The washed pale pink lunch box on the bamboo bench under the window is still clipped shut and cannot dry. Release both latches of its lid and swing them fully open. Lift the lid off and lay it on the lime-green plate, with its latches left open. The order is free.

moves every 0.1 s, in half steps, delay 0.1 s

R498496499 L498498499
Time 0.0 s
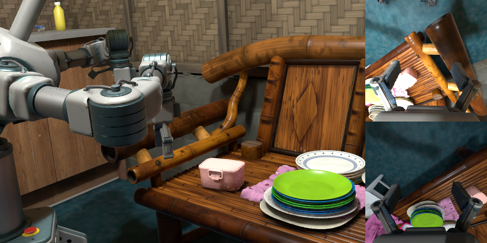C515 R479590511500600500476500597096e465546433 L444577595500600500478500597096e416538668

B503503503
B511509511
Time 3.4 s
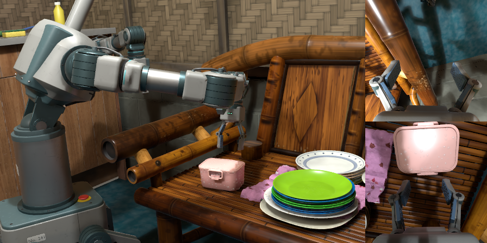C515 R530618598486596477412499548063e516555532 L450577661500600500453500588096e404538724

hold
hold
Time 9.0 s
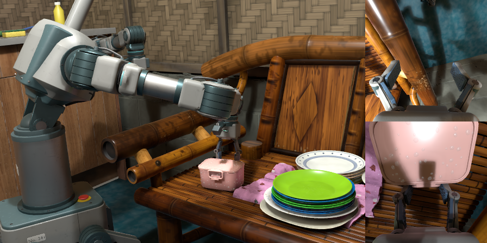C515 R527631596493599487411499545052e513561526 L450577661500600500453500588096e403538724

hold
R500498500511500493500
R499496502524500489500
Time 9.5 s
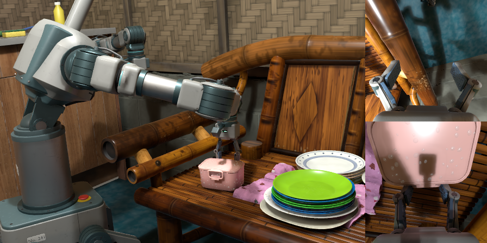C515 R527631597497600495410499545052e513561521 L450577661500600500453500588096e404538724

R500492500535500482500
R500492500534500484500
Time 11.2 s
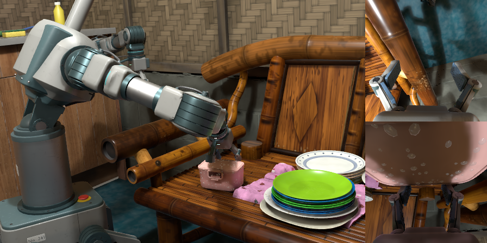C515 R527628597523585548410500544061e501562494 L450577661500600500453500588096e404538724

R497498501465500518500
R497498501466500516500
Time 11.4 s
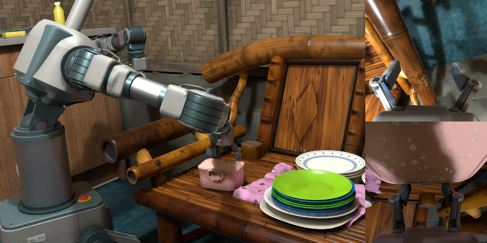C515 R527628597518591537410500544062e504562499 L450577661500600500453500588096e404538724

R500498500466500516500
R500498500466500516500
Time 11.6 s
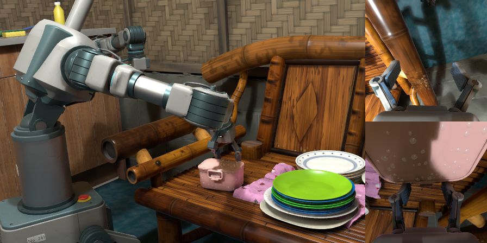C515 R527629597512596525410499544061e507561505 L450577661500600500453500588096e404538724

R499498502466500516500
R499498502466500516500
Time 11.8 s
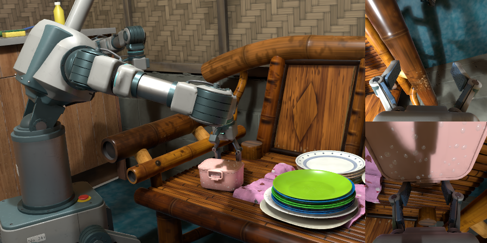C515 R527629597505599512410499544062e510561512 L450577661500600500453500588096e404538724

R499500502466500516500e517496574
R499500502467500515500
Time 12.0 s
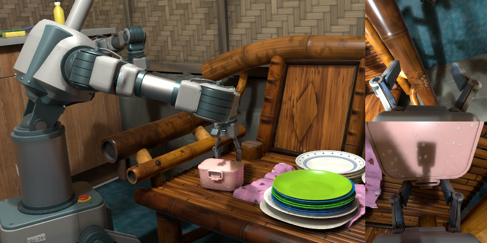C515 R527629597498600499410499544061e512561520 L450577661500600500453500588096e404538724

R499498502467500515500
R499500502466500516500
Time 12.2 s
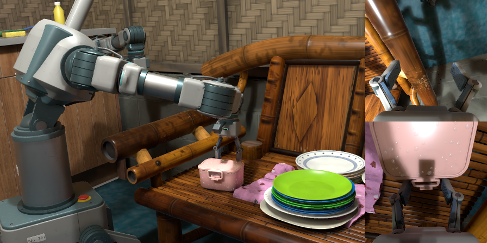C515 R527629598492599487410499544062e514560527 L450577661500600500453500588096e404538724

R500502500466500516500
R498502499467500515500
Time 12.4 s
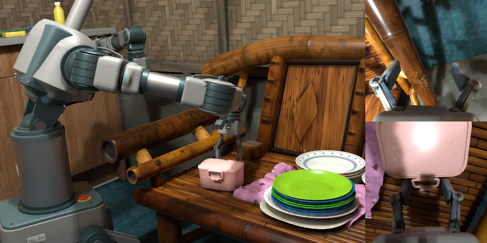C515 R527630598486595474410499545061e515561535 L450577661500600500453500588096e404538724

R499500502470500514500
R499500502474500512500e492500573
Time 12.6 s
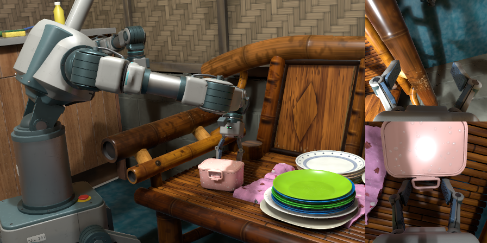C515 R527631598480590462411499545062e515562543 L450577661500600500453500588096e404538724

R498498499484500507500
hold
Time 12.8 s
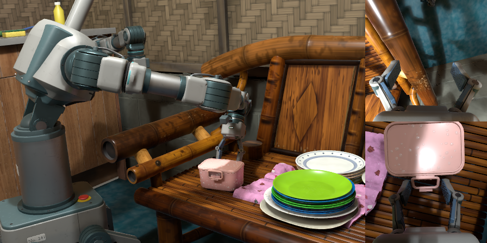C515 R527631598475585453411499545061e514562551 L450577661500600500453500588096e404538724

hold
R498498499501500498487
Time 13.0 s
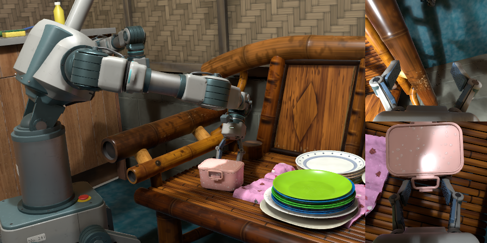C515 R527631598474583451411499545062e514561552 L450577661500600500453500588096e404538724

hold
hold
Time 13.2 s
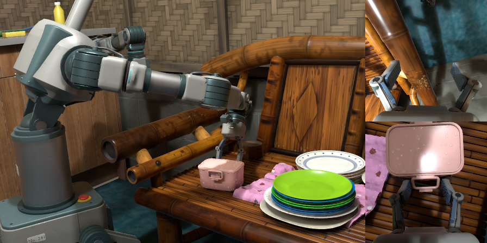C515 R527631598475583451411499545062e514561552 L450577661500600500453500588096e404538724

hold
hold
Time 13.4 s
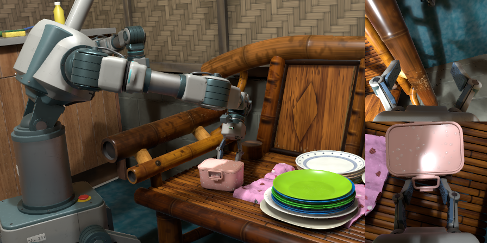C515 R527631598475583451411500545053e514561552 L450577661500600500453500588096e404538724

hold
R499494497511500493495
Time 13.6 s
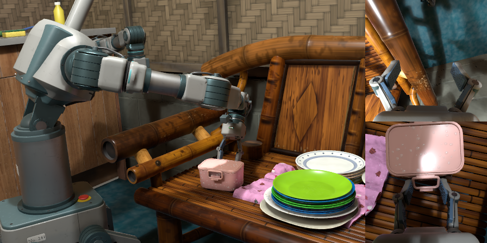C515 R527631598475583451411500545053e514561552 L450577661500600500453500588096e404538724

R501492498525500487500
R500490500533500485500
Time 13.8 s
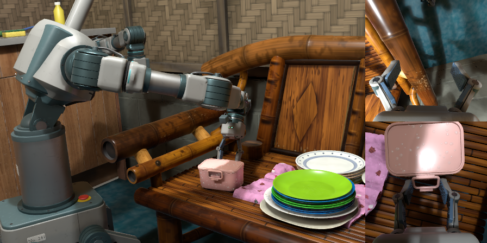C515 R527630598478587456411500545053e514561550 L450577661500600500453500588096e404538724

R498490499533500485500
R498490499534500484500
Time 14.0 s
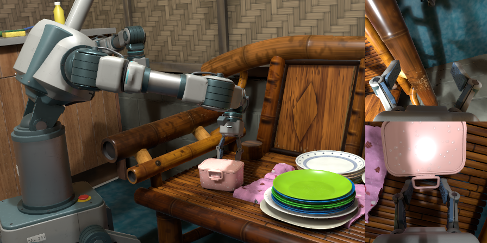C515 R527630598483593467411500545053e515560542 L450577661500600500453500588096e403538724

R498490499536500485500
R499490497536500485500e495494433
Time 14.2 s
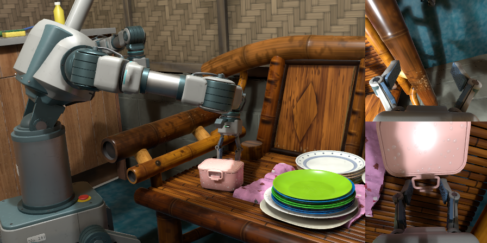C515 R527629598490597480410500545053e515559534 L450577661500600500453500588096e403538724

R499490497534500484500
R498490496534500484500
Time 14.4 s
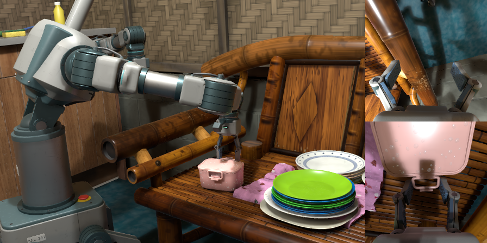C515 R527628598496600493410499544053e514559526 L450577661500600500453500588096e403538724

R498490496534500484500
R498490496534500484500
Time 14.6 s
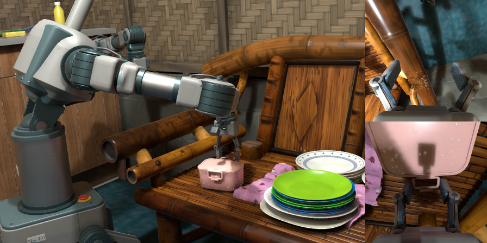C515 R527627598502600506410499544053e513558518 L450577661500600500453500588096e404538724

R498490496534500484500
R499492494534500484500
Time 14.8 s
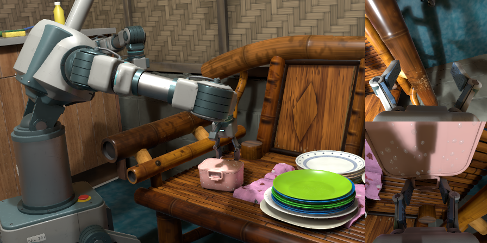C515 R527626598508598519410499544053e510559511 L450577661500600500453500588096e404538724

R499492494534500484500
R496492495533500485500
